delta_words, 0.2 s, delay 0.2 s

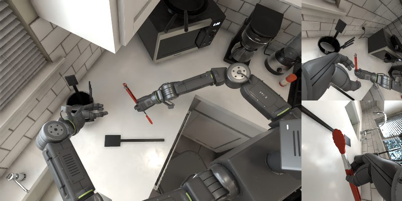R 32 889 371, -37 86 35, -75 -6 -66, 6, tips 13 31 104, 20 51 105, 5 49 105, -9 36 47, -18 35 42. L -115 654 248, 90 31 31, 44 -62 -65, 40, tips 13 -13 104, 20 -66 105, 5 -66 105, -9 -34 56, -18 -32 50. Camera 965, 9 91 41, 99 -10 0

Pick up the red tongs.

R right 7 up 44 near 27 tipnear 4 ccw 16 tipleft 20 close 6t500514495i499495499m500491496r500500500l500500500 L right 1 up 1 open 1t500500500i500500500m500500500r500500500l501500499
